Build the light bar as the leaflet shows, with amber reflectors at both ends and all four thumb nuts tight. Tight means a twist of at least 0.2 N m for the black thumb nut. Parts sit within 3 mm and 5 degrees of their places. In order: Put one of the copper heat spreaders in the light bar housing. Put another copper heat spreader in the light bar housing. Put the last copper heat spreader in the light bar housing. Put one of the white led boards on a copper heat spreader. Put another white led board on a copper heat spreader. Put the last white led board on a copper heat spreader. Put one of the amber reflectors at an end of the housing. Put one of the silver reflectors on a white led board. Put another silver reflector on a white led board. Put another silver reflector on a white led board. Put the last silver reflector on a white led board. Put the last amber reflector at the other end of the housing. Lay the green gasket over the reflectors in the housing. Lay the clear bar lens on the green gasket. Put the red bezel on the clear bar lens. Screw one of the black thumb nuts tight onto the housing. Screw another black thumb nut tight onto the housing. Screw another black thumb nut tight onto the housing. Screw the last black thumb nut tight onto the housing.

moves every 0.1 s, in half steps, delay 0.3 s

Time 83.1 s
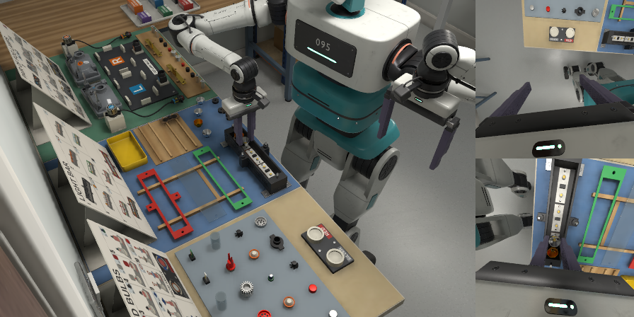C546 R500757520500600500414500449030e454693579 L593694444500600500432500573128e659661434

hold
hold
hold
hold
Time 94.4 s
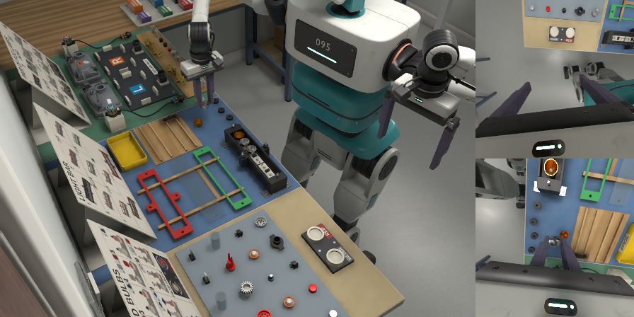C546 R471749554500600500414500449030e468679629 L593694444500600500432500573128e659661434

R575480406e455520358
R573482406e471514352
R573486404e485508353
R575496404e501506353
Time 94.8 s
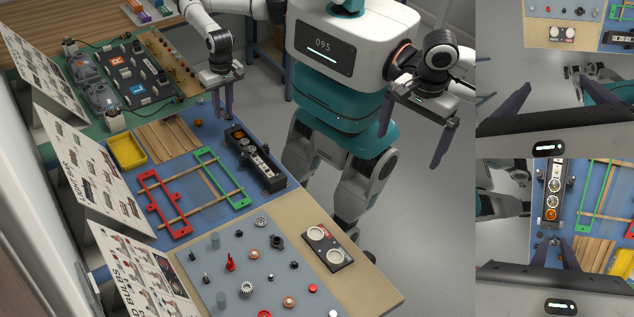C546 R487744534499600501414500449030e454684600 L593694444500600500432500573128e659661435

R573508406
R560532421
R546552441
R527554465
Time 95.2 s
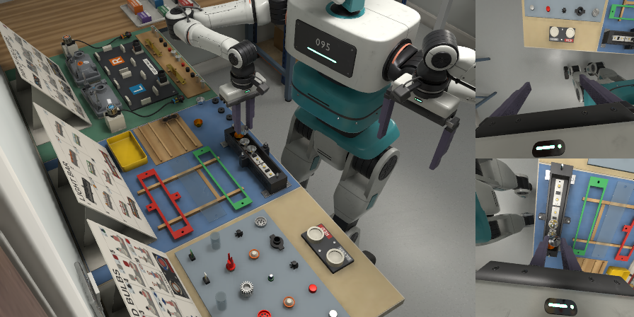C546 R503743513499600501414500449030e454686568 L593694444500600500432500573128e659661434

R511546487
R502528498
hold
R500500502500500500500
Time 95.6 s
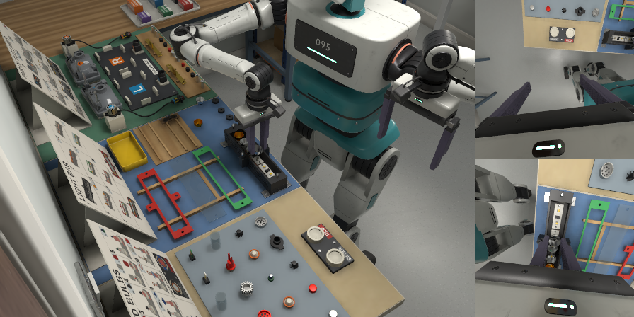C546 R510754504500600500414500449030e458692558 L593694444500600500432500573128e659661434

hold
R500500500
R500502500
R498506502
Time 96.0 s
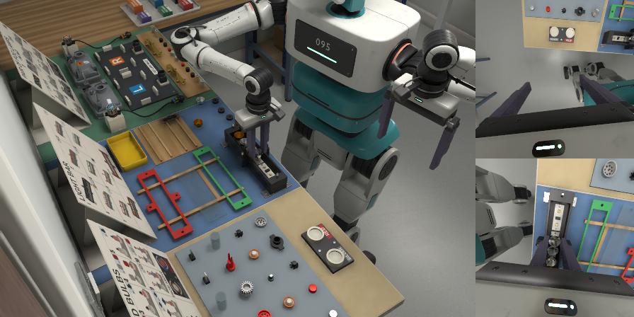C546 R510755504500600500414500449030e458692558 L593694444500600500432500573128e659661434

R500508502
R500508500
R500508500
R500510500
R500510500
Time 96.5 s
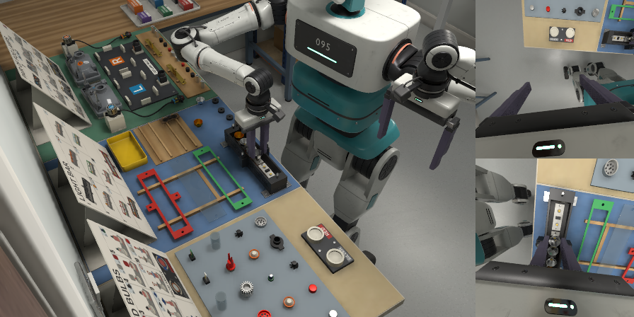C546 R510756505500600500414500449030e458693559 L593694444500600500432500573128e659661434

R500508500
R500500500
hold
hold
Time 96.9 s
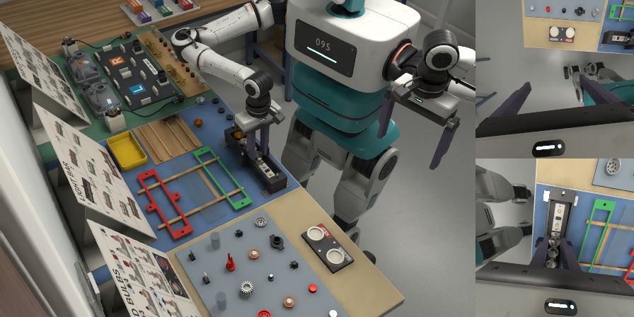C546 R510758505500600500414500449030e458694559 L593694444500600500432500573128e659661434

hold
hold
hold
R500500500500500500510
R500500500500502500506
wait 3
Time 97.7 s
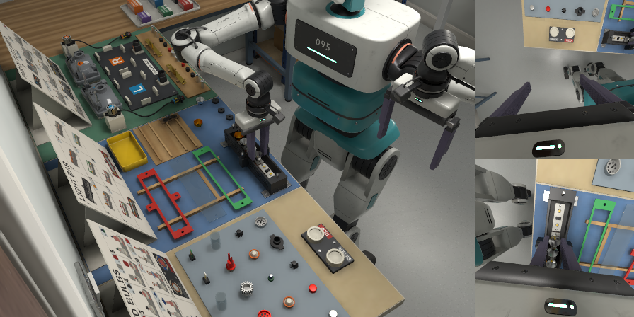C546 R510758505500600500414500449036e458694559 L593694444500600500432500573128e659661434

hold
R498494500
R496470502
R491448511500498500506
R470448539
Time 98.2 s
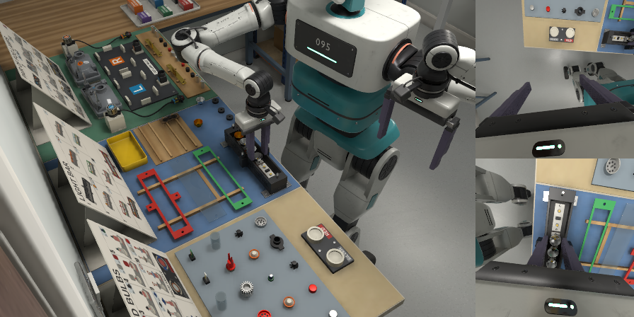C546 R510758505500600500414500450036e458694559 L593694444500600500432500573128e659661434

R447464568
R431486590
R426504598
R426514602
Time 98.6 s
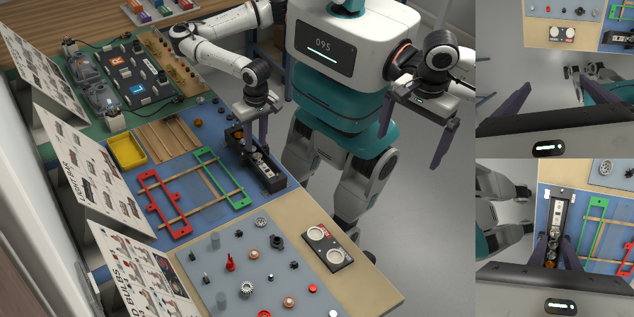C546 R505748510500600500414500449042e454688569 L593694444500600500432500573128e659661434

R428518604
R432518605
R435516607
R437516609
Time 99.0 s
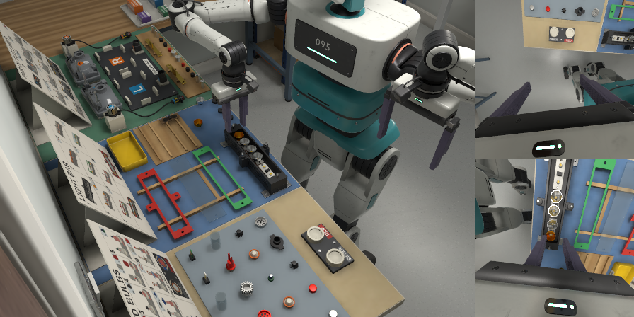C546 R489749532500600499414500449042e455685603 L593694444500600500432500573128e659661435

R439518609
R441518611
R443516612
R448518606e583464566
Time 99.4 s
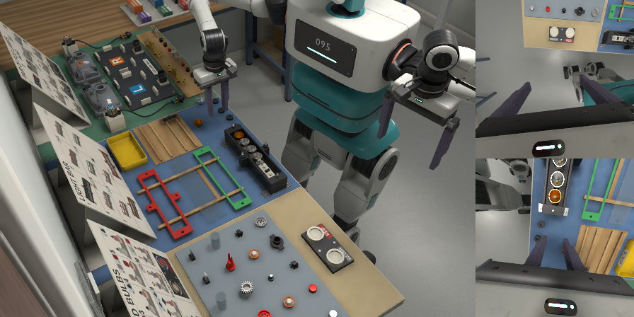C546 R475753555500600499414500449042e471677633 L593694444500600500432500573128e659661434

R457522593e569476547
R472526561
R485526534
R493518513
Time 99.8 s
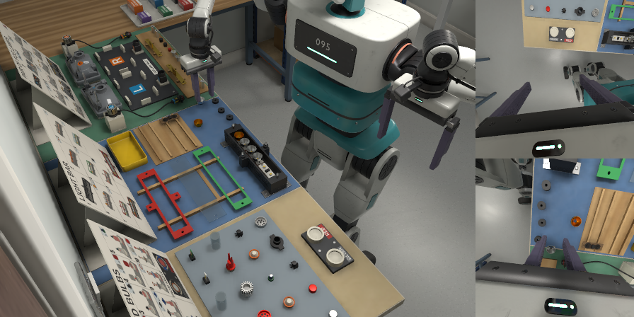C546 R463757579500600500414500449042e489669648 L593694444500600500432500573128e659661434

hold
hold
hold
hold
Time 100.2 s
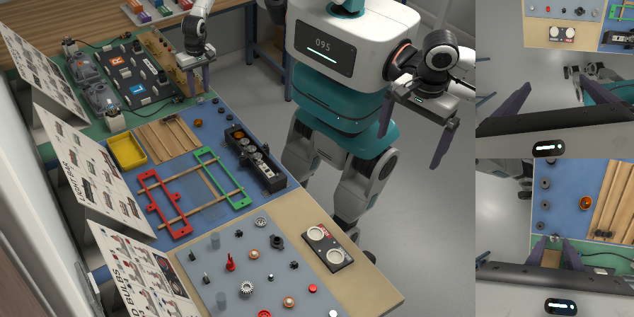C546 R460761586500600500414500449042e491668649 L593694444500600500432500573128e659661434

R500518500
R500534502
R500530502
R500518500
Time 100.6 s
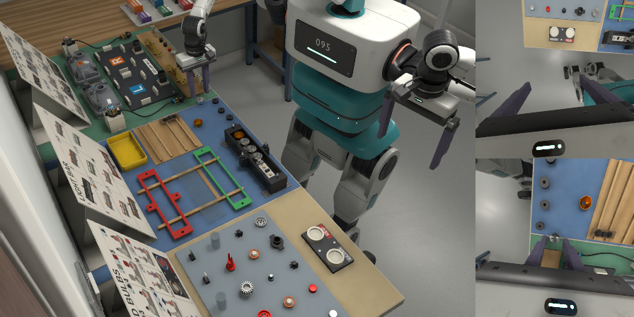C546 R460761585500600500414500449042e490668649 L593694444500600500432500573128e659661434

R500508500
R500504500500500500484
hold
hold
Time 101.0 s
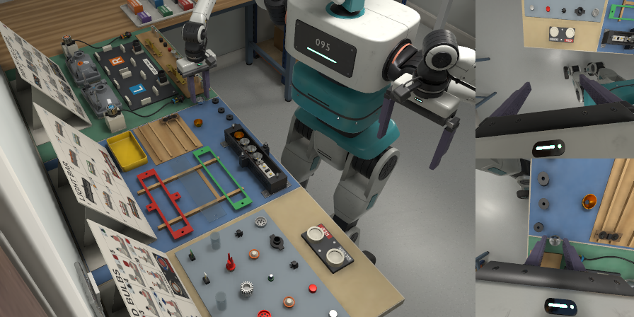C546 R461767586500600500414500449042e489669648 L593694444500600500432500573128e659661434

hold
R500494500
R500468500
R503438494500500500495
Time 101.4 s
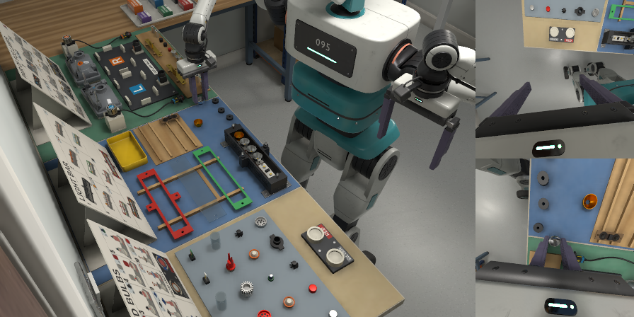C546 R460768586500600500414500449030e488669648 L593694444500600500432500573128e659661434

R517418472
R533414446
R548434419
R560458401
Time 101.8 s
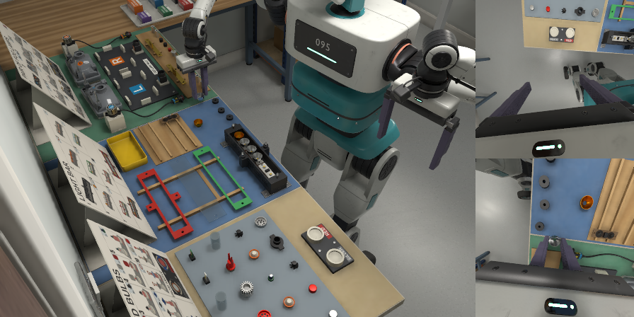C546 R461758584500600500414500449030e491668650 L593694444500600500432500573128e659661434

R565476391
R567488389
R567496389e400542369
R567500389
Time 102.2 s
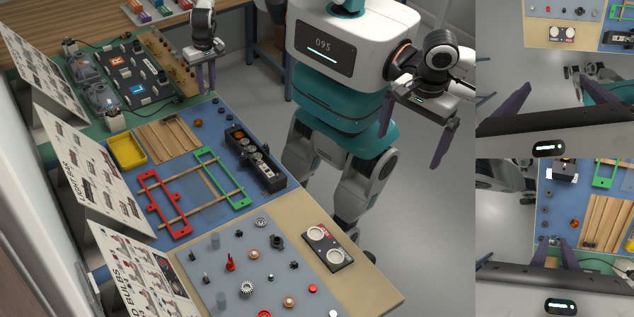C546 R472745566499600501414500449030e475675638 L593694444500600500432500573128e659661435

R567502389
R569502390
R567502391
R567502389e494514342
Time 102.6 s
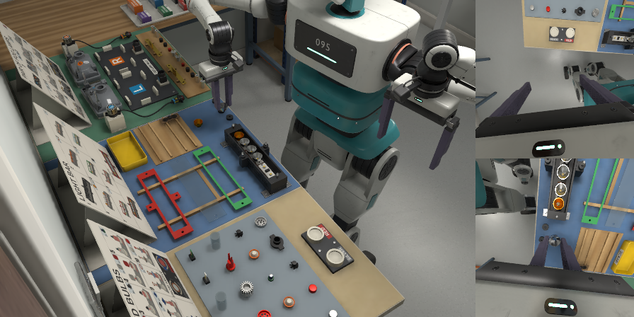C546 R486744542500600501414500449030e456684606 L593694444500600500432500573128e659661435

R569502388
R567506391
R562520399
R553534412
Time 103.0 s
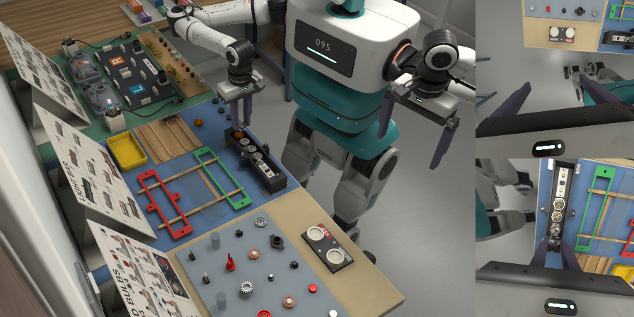C546 R501745518500600501414500449030e454688570 L593694444500600500432500573128e659661434

R533542444
R513542474
R503528494
hold
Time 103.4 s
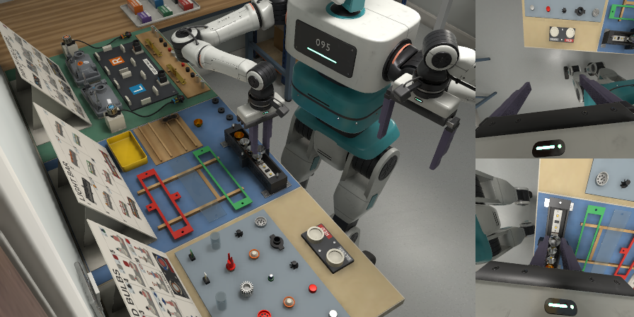C546 R514750498500600501414500449030e461692549 L593694444500600500432500573128e659661434

hold
hold
R500502500
R500504500500502500500
